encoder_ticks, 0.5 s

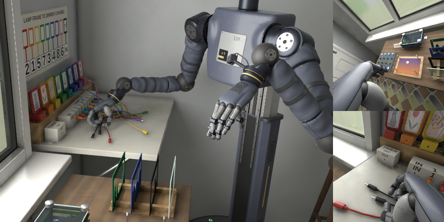R joints -19 27 20 106 44 -50 26, 444 -404 19, 25 43 -87, 87 -50 0, 7, tips 17 31 107, 18 63 108, 6 43 74, -10 40 66, -21 39 59. L joints 17 45 2 139 45 -107 33, 423 291 260, 0 0 -100, -100 0 0, 96, tips 15 12 123, 21 -106 124, 4 -106 125, -13 -107 122, -28 -104 102. Torso joints 754. Base. Camera 1150 934 646, -59 -74 -34, -79 61 5
1836,2356,2279,3248,2547,1479,2343,7,17,31,107,18,63,108,6,43,74,-10,40,66,-21,39,59,2243,2556,2069,3632,2557,826,2421,96,15,12,123,21,-106,124,4,-106,125,-13,-107,122,-28,-104,102,754,0,0,2048

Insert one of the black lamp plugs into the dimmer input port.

1856,2333,2248,3207,2524,1512,2330,7,17,31,107,18,63,108,6,43,74,-10,40,66,-21,39,59,2245,2555,2066,3630,2556,826,2421,96,15,12,123,21,-106,124,4,-106,125,-13,-107,122,-28,-104,102,754,0,0,2048
